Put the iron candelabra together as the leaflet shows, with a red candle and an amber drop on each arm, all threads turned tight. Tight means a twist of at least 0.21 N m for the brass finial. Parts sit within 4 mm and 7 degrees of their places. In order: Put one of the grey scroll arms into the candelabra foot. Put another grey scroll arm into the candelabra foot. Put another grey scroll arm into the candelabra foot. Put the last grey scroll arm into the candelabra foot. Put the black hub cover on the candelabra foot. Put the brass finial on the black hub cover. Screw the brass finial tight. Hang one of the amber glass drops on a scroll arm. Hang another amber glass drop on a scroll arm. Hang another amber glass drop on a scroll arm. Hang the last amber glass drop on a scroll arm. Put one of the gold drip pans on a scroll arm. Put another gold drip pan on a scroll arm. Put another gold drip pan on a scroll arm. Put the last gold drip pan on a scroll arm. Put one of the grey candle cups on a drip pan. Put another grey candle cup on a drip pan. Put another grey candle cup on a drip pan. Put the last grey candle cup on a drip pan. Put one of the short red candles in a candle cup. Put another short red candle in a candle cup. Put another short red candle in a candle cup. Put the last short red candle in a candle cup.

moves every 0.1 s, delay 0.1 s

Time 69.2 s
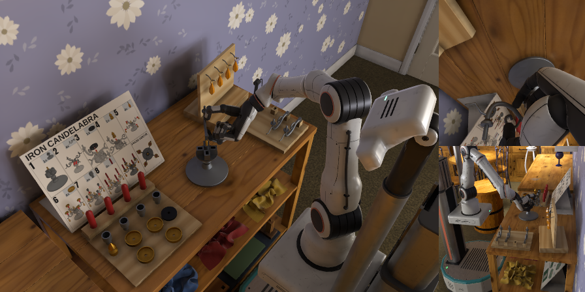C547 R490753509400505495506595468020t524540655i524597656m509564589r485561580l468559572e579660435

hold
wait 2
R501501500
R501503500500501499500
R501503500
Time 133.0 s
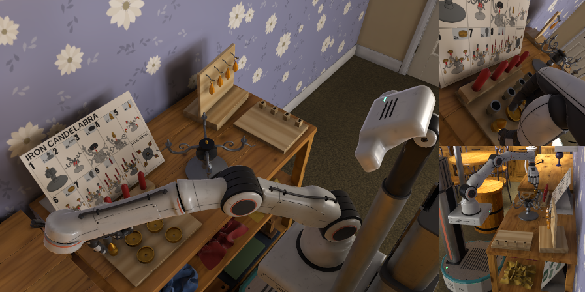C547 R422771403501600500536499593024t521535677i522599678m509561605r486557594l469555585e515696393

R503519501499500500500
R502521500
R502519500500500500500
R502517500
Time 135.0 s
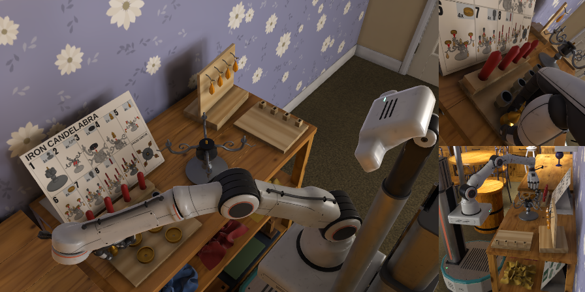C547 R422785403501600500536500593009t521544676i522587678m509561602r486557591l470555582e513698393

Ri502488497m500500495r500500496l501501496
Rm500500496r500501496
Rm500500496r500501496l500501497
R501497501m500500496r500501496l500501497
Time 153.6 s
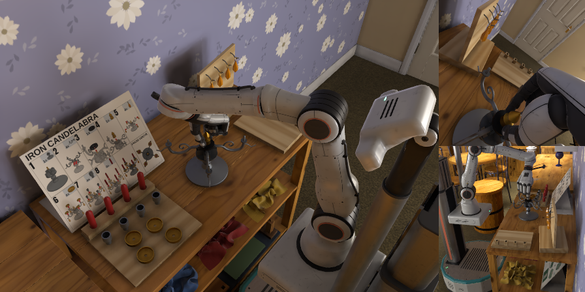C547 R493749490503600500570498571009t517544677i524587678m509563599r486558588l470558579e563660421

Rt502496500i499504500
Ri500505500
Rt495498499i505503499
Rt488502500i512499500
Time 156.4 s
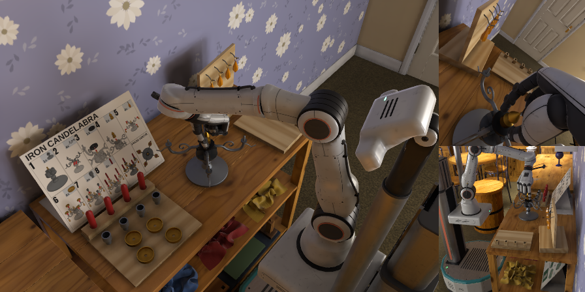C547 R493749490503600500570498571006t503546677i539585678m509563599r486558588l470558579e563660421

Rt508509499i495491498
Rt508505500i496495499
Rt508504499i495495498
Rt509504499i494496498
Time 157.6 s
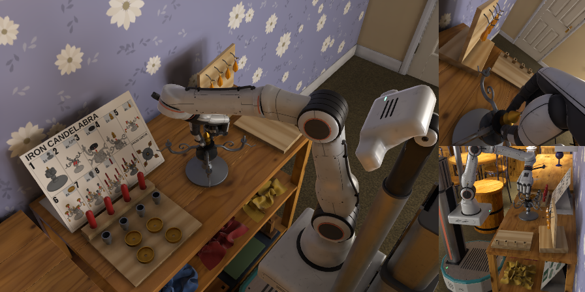C547 R493750490503600500570498571009t520544677i523587678m509563599r486558588l470558579e563660421

Rt499496500i500505500
Rt493499500i506502500
Rt487503500i513498500
Rt484508500i516493500
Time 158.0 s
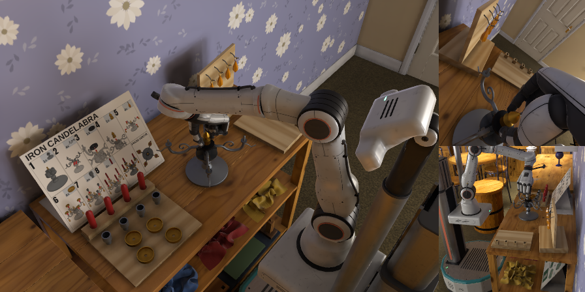C547 R493749490503600500570498571016t519540677i524591678m509563599r486558588l470558579e563660421

Rt488509500i512491500
Rt496509499i504492499
Rt503509499i497491498
Rt507509499i494491498
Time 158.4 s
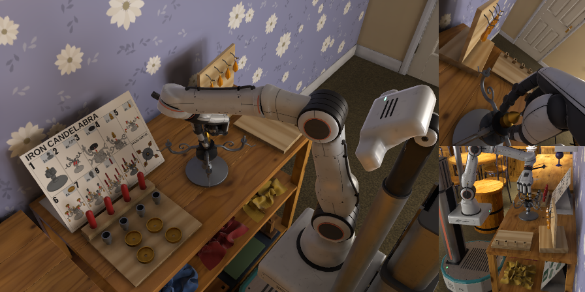C547 R493749490503600500570498571002t503549677i541582678m509563599r486558588l470558579e563660421

Rt508506500i496494499
Rt508505500i496495499
Rt509504499i496496498
R501500500t510504499i494497498
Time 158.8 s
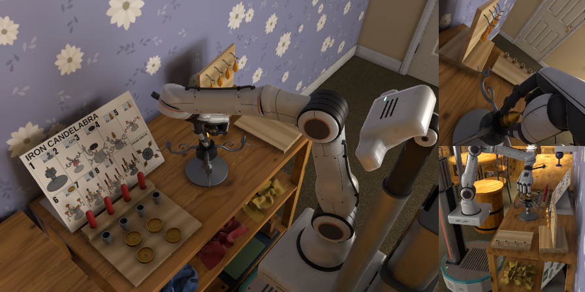C547 R493749490503600500570498571000t505551677i537580678m509563599r486558588l470558579e563660421

Rt511504498i493497497
Rt512505498i493496497
Rt512506498i493495498
Rt511507498i494494498
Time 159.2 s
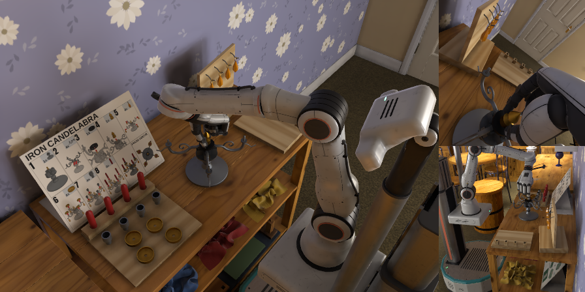C547 R493749490503600500570498571006t512546676i530585678m509563599r486558588l470558579e563660421

Rt510508498i496493498
Rt505499500i497501500
Rt502497500i498504500
Rt501496500i499505500
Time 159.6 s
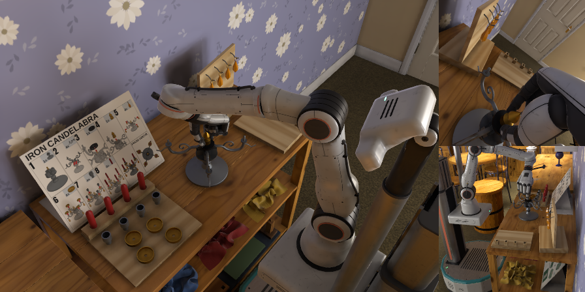C547 R493749490503600500570498571010t520543677i523587678m509563599r486558588l470558579e563660421

Rt497497500i504503500
Rt489501500i510500500
Rt483506500i515495500
Rt484509499i514492499
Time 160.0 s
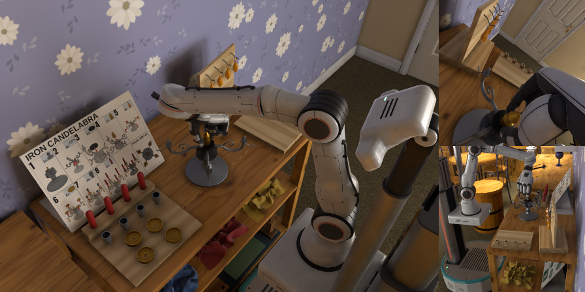C547 R493749490503600500570498571016t519540677i525591678m509563599r486558588l470558579e563660421

Rt493509499i508492499
Rt501509499i500492499
Rt507509500i495491499
Rt507508499i494491498
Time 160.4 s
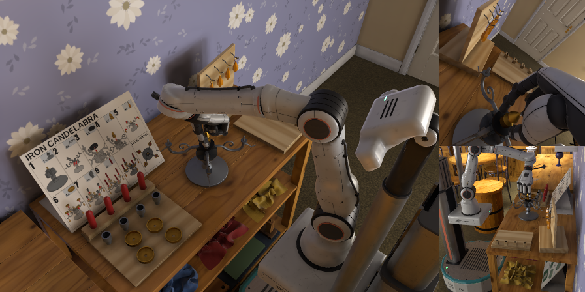C547 R493749490503600500570498571002t502550676i541583677m509563599r486558588l470558579e563660421

Rt508505500i496495499
Rt508504499i496495498
Rt510503499i495496498
Rt511504499i494496498
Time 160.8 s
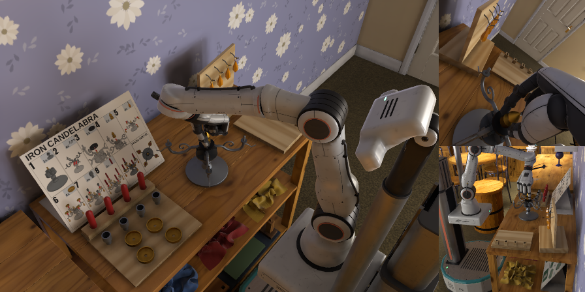C547 R493749490503600500570498571000t505551676i537580678m509563599r486558588l470558579e563660421

Rt512504498i493496497
Rt513505498i493495497
Rt512507498i493494497
Rt511508498i495493498
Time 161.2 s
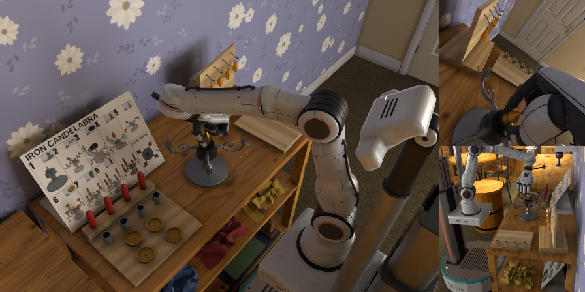C547 R493749490503600500570498571007t511546676i530585678m509563599r486558588l470558579e563660421

Rt509509498
Rt504498500i498502500
Rt502495500i499504500
Rt500496500i502504500
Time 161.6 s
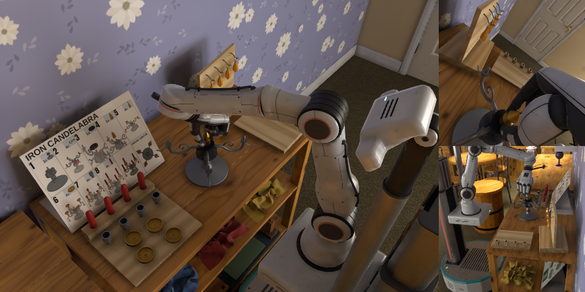C547 R493750490503600500570498571011t519544677i522588678m509563599r486558588l470558579e563660421

Rt493499500i508501500
Rt486504500i514497500
Rt483508500i515492500
Rt489509499i510492499
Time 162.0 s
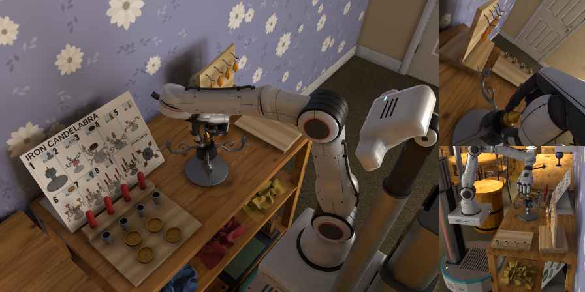C547 R493749490503600500570498571014t513541677i531590678m509563599r486558588l470558579e563660421

Rt497509499i502492499
Rt505509499i497491498
Rt508509499i495491498
Rt508505500i496494499
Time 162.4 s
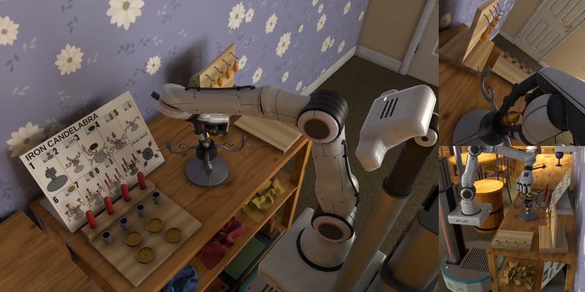C547 R493749490503600500570498571000t503551676i540581678m509563599r486558588l470558579e563660421

Rt508504500i495495498
Rt509504500i495496498
Rt510504499i494496498
Rt511504498i493496497
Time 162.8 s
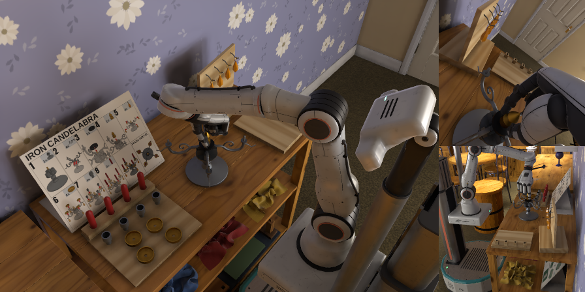C547 R493749490503600500570498571001t506550677i536582678m509563599r486558588l470558579e563660421

Rt512505498i493495497
Rt512506498i493494498
Rt510507498i494493498
Rt509508498
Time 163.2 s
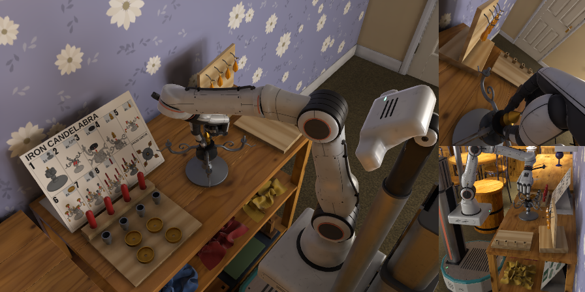C547 R493750490503600500570498571008t515545677i527586678m509563599r486558588l470558579e563660421

Rt504499500i498502500
Rt502496500i499505500
Rt501496500i500505500
Rt495498500i505503500
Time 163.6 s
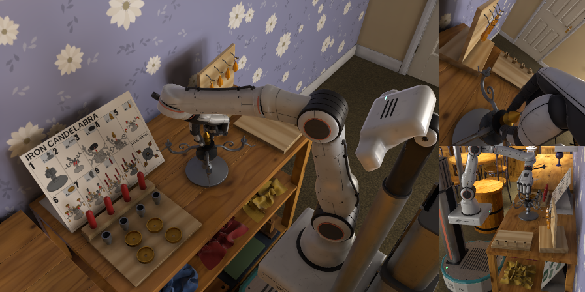C547 R493750490503600500570498571011t521543677i522588678m509563599r486558588l470558579e563660421

Rt488502500i512499500
Rt483507500i515494500
Rt486509499i513491499
Rt494509499i505492499
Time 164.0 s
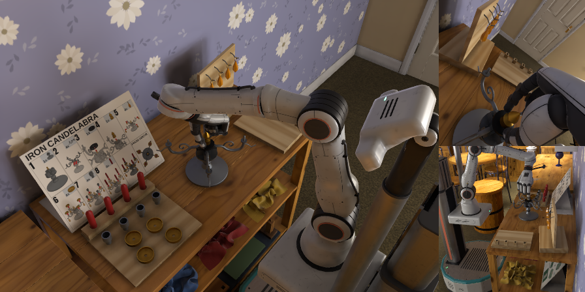C547 R493749490503600500570498571014t512541677i532591678m509563599r486558588l470558579e563660421

Rt502509499i498492499
Rt507509499i495491498
Rt509506500i496493499
Rt508505500i496495499
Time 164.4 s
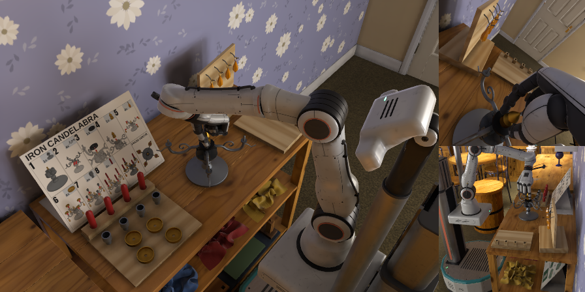C547 R493749490503600500570498571000t504552676i538580678m509563599r486558588l470558579e563660421

Rt508504499
Rt510504499i495496498
R501500500t511504498i494496497
Rt512504498i492496497
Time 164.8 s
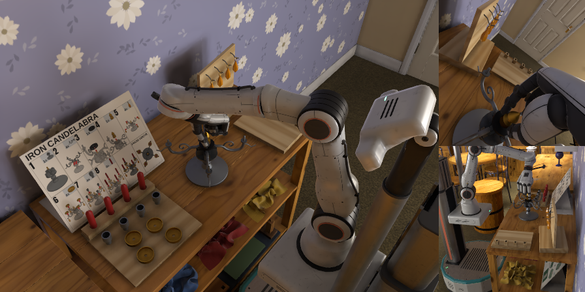C547 R493749490503600500570498571001t506549676i535582678m509563599r486558588l470558579e563660421

Rt512505498i492495497
Rt512507499i493494498
Rt511508498
Rt506500500i497501500
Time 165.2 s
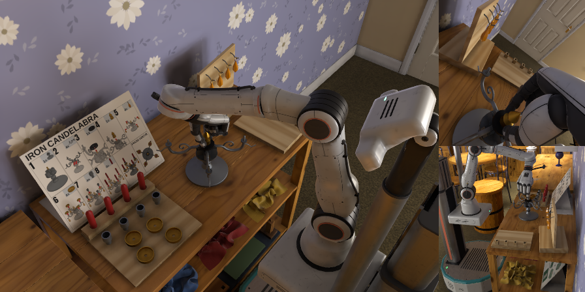C547 R493750490503600500570498571008t514545676i526586678m509563599r486558588l470558579e563660421

Rt503497500i499503500
Rt501496500i499505500
Rt497497500i502504500
Rt491500500i509501500
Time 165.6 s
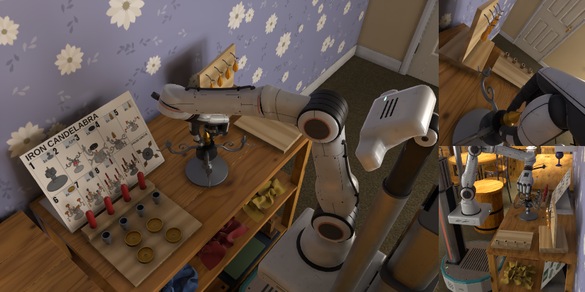C547 R493749490503600500570498571014t521541677i522590678m509563599r486558588l470558579e563660421

Rt485505500i515495500
Rt484509500i515492500
Rt490509499i508491499
Rt499509499i501492499
